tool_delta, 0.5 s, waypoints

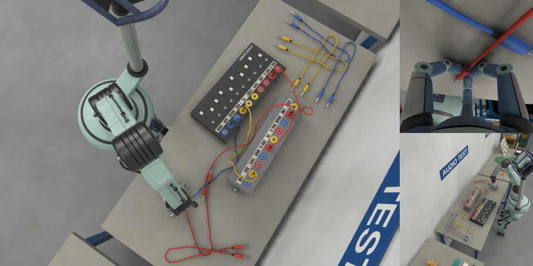R -121 1294 16, -19 97 16, -81 -7 -58, 8, tips 0 -17 131, 7 7 128, -6 7 129. Base. Camera 2143, 0 98 21, 100 0 0

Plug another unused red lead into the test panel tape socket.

R502505451498503492492t500513491i497489495m498488497 B500500500
